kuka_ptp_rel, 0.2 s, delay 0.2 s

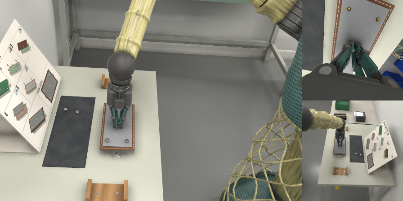R joints 122 37 34 102 111 52 -19, 749 -269 50, 1 0 -100, -90 43 -1, 7. Torso joints 636. Base. Camera 1141 586 918, -40 -66 -63, -89 45 9

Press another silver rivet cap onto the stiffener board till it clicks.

PTP_REL {A1 0.21, A2 0.01, A3 -0.04, A4 0.19, A5 -0.08, A6 0.05, A7 0.15}
GRIP(21.3)
